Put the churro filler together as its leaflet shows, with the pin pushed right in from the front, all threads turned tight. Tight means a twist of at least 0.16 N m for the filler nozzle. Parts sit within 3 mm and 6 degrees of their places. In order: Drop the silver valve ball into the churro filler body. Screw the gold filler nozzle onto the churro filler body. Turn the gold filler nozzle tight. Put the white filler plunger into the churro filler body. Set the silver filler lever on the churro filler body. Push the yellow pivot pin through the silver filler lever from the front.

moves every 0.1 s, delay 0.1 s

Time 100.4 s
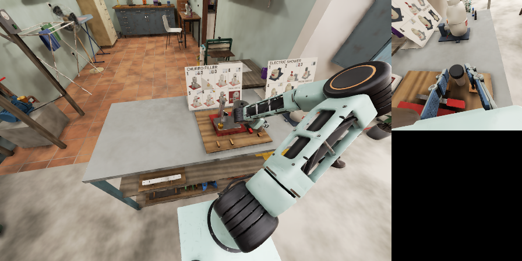C549 R600643389571557541550500413048e586540310

hold
R500500500500500500477
hold
hold
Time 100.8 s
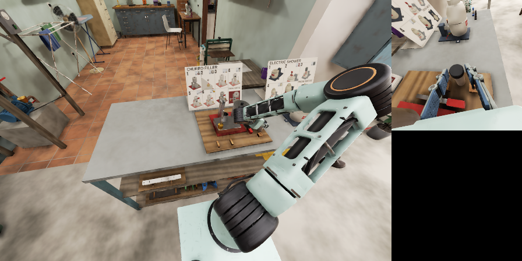C549 R600643389571557541550500413040e587540310

hold
hold
hold
hold
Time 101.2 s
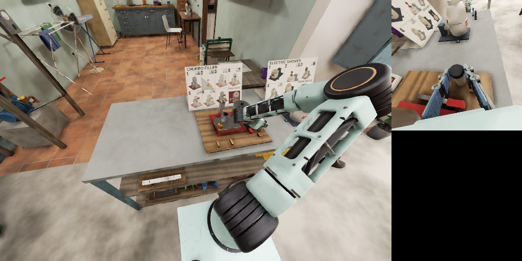C549 R600642389571557541550500413036e587540310

hold
R500492499
R498484497
R490479489
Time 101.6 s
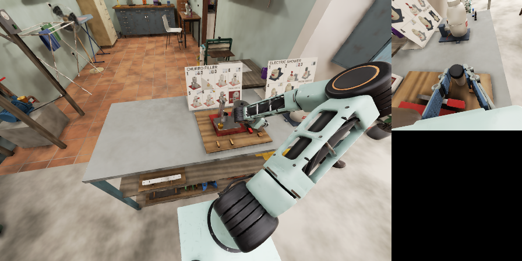C549 R600639388571557541550500413036e586537308

R481477481
R473476475500501500500
R466476472500503500500
R461478473500505500500
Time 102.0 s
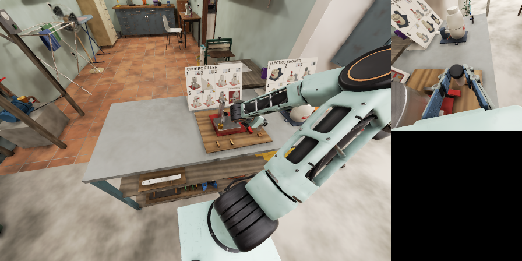C549 R589629378571557540549500413036e579527302

R457479477500506500500e472482504
R455480484499507500500
R454480490499507500500
R454481498500507500500
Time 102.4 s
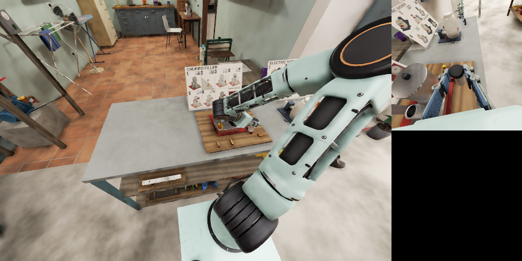C549 R570620370575558533541500409036e568521305

R455482506500507500500
R458484516500507500500
R462486525500507500500
R467489534500506500500
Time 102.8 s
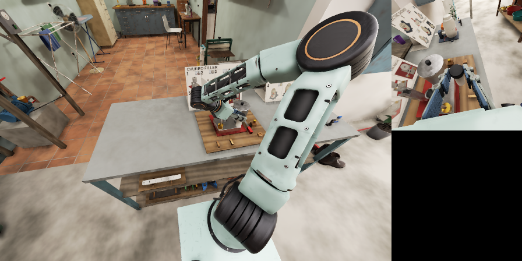C549 R552613376578558525531500405036e558524317

R473492540500506500500
R480497544501506499500
R486502545501506499500
R492508539501505500500
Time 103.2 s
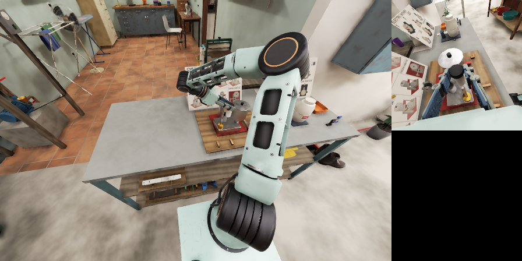C549 R542611395580558516520499402036e548535332

R497512530501503500500
R501513518
R502512508
R502506503
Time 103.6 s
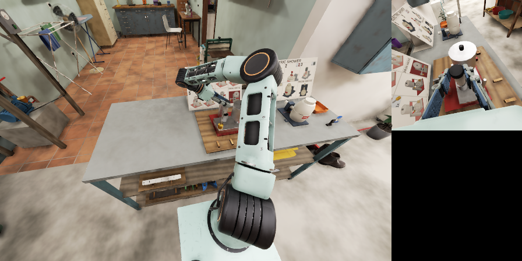C549 R542616404581557514517499401036e545543338

hold
R500500500
hold
R500501500
R502503500
R504505499500500499500
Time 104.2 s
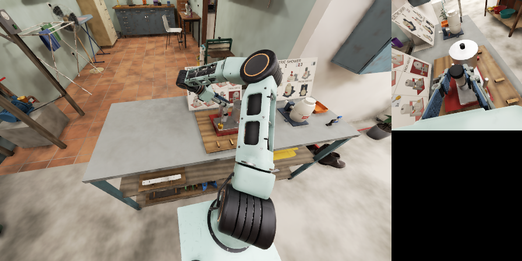C549 R542617404581558514517500402036e545543339

R504506499
R502507500
R501508500
R500508500
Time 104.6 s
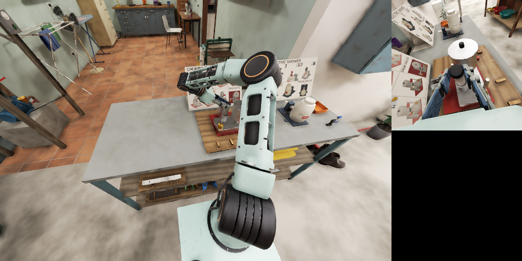C549 R543620404581557514517500401036e545545339

R499511500
R500515500
R500517500
R500517500
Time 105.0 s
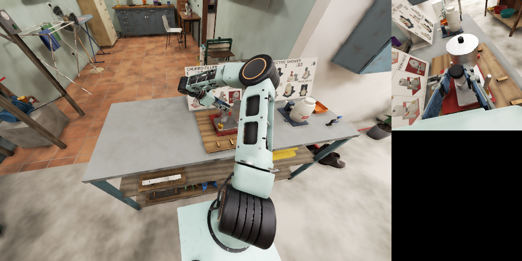C549 R543626404581557514517500401036e545548341

R500514500
R500511500
R499507499
R499505499
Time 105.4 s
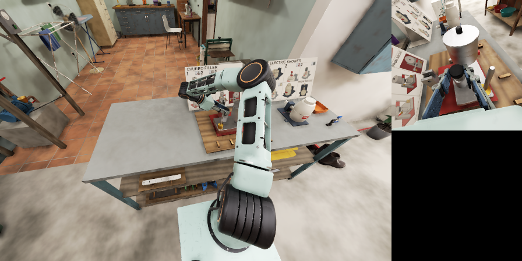C549 R543632404581557514517500401036e545551343

hold
hold
hold
R500500500500500501510
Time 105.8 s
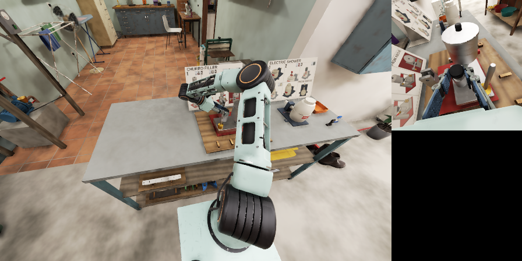C549 R543632404581557514517500402036e545551343

R500500500500500500509
hold
hold
hold
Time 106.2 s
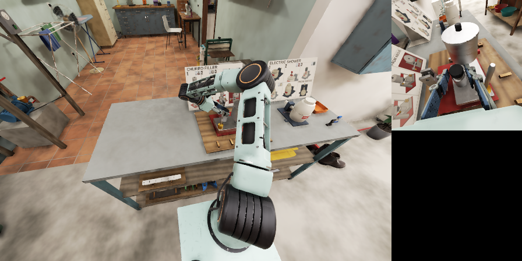C549 R543632404581557514518500402045e545551343

hold
R496493499
R492485499
R489476501500500501500
R489471504501501502500
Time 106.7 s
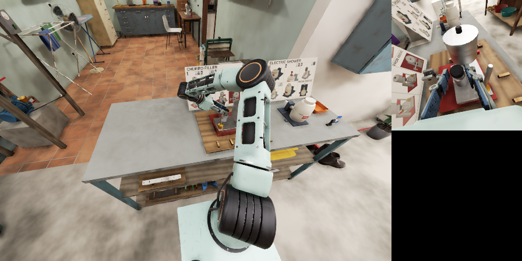C549 R541628403581557514517500402045e544548342

R493472509505505507500
R498477515508509512500
R508484521510512514500
R516492526511513516500
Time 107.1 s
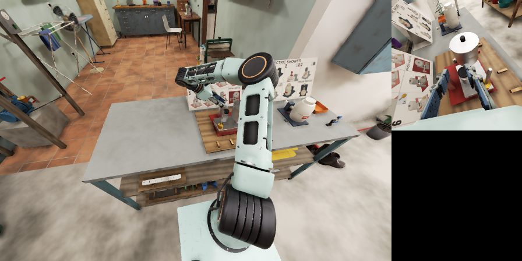C549 R539617409574566512507510401045e546545340

R525501529512515518500
R533508530512517519496
R539515528511519519500
R542520524510520519493
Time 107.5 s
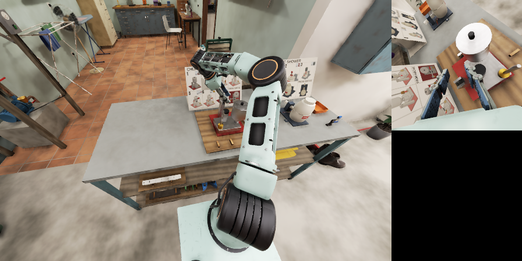C549 R550618421556582508478524406045e555550340

R544524519509521519500
R544526513508522519500
R543527505506523519500
R543527498505524519489
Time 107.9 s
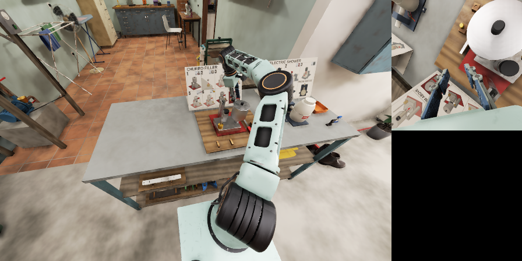C549 R567627428535593504446524419043e563558340

R537525489503524518500
R531523480501524517496
R522519472499524517500
R513515467497524517500
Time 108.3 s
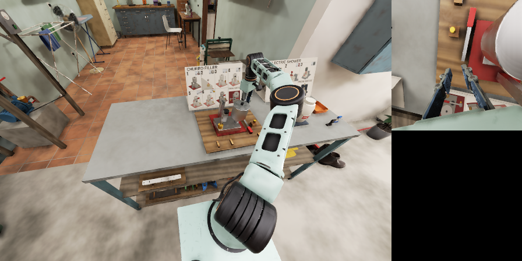C549 R584639422506600499413504450029e580569333

R504511468495523516500e527504478
R498509473495519514500e519498482
R495508482497512509500
R496507489498505504500
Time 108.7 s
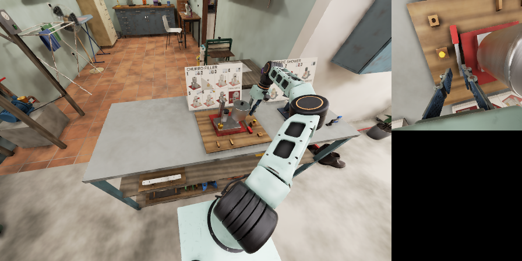C549 R586643410483598495404482480029e590569325

R497505495
R499502499
hold
hold
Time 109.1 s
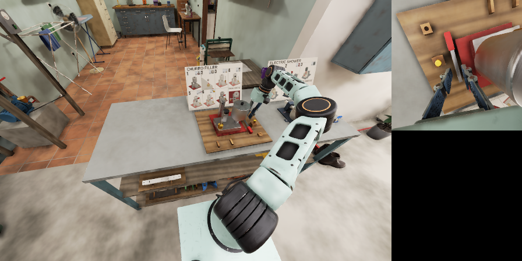C549 R585645408481598495404480482029e590569324

R498508500500500500497
R497516501500500500495e499503501
R497519501
R496517501
